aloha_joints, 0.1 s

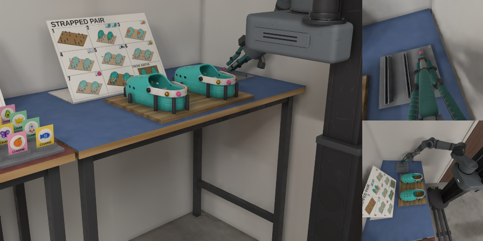R joints 63 -26 92 54 -64 -34 24, 714 -411 37, 77 0 -64, 32 -87 38, 20. Torso joints 864. Base. Camera -588 1031 449, 71 -63 -32, -66 -75 0
[1.108, -0.459, 1.600, 0.938, -1.122, -0.587, 0.413, 0.15, 0.864, 0.000, 0.000, 0.000]

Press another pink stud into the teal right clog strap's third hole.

[1.108, -0.460, 1.600, 0.938, -1.122, -0.587, 0.413, 0.08, 0.864, 0.000, 0.000, 0.000]
